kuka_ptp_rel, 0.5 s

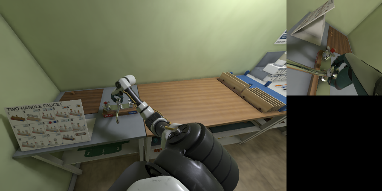R joints 30 25 90 42 -87 -25, 557 -334 142, 0 -1 -100, 87 49 0, 32, tips 16 22 124, 24 70 125, 6 69 125, -10 40 66, -21 39 59. Torso joints 440. Base. Head -48 42. Camera 48 -67 689, 50 -55 -67, -74 -67 0

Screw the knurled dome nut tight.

PTP_REL {A1 -3.48, A2 -10.22, A3 5.22, A4 -32.91, A5 1.54, A6 34.31}
GRIP(13.9)
SET_thumb({thumb_x 1.8, thumb_y 16.3, thumb_z -5.5})
SET_index({index_x -0.5, index_y -9.6, index_z -2.1})
SET_middle({middle_x -0.7, middle_y -9.3, middle_z -3.2})
SET_ring({ring_x 0.1, ring_y 0.0, ring_z -4.2})
SET_little({little_x 0.5, little_y 0.5, little_z -4.4})
